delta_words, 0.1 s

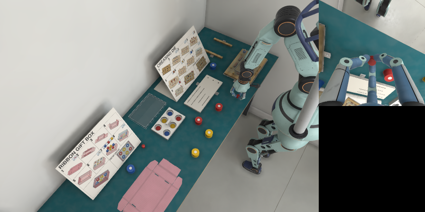R 384 1376 937, -1 100 0, -67 0 -75, 12, tips 0 -14 146, 12 6 146, -12 9 146. Base. Camera 1443, -7 84 54, 100 8 0

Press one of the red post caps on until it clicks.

R right 30 up 2 away 51 cw 18 close 12t500519489i474489483m524483483 B500500500
